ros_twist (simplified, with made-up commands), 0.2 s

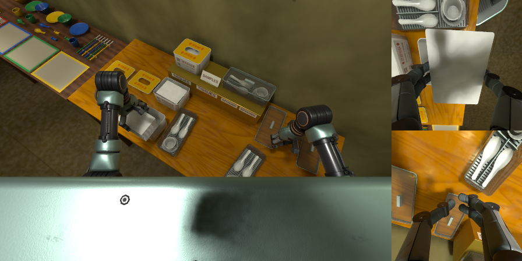R 365 -361 145, -1 0 -100, 8 100 0, 5, tips 0 -11 145, 12 11 147, -12 11 147. L 466 258 185, 0 -1 -100, -84 54 0, 91, tips 0 56 146, 12 -52 147, -12 -52 147. Base. Head 0 65. Camera 113 -1 834, 42 0 -91, 0 -100 0

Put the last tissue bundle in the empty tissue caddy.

right_twist: {linear: {x: 0.000, y: 0.000, z: 0.000}, angular: {x: 0.00, y: 0.00, z: 0.00}}
right_gripper: {position: 0.005}
right_thumb: {thumb_x: 0.000, thumb_y: 0.000, thumb_z: 0.000}
right_index: {index_x: 0.000, index_y: 0.000, index_z: 0.000}
right_middle: {middle_x: 0.000, middle_y: 0.000, middle_z: 0.000}
left_twist: {linear: {x: 0.020, y: -0.001, z: -0.003}, angular: {x: 0.00, y: 0.00, z: 0.00}}
left_gripper: {position: 0.076}
left_thumb: {thumb_x: 0.000, thumb_y: 0.000, thumb_z: 0.000}
left_index: {index_x: 0.000, index_y: 0.000, index_z: 0.000}
left_middle: {middle_x: 0.000, middle_y: 0.000, middle_z: 0.000}
cmd_vel: {linear: {x: 0.000, y: 0.000}, angular: {z: 0.00}}
head: {pan: 0.00, tilt: 0.00}
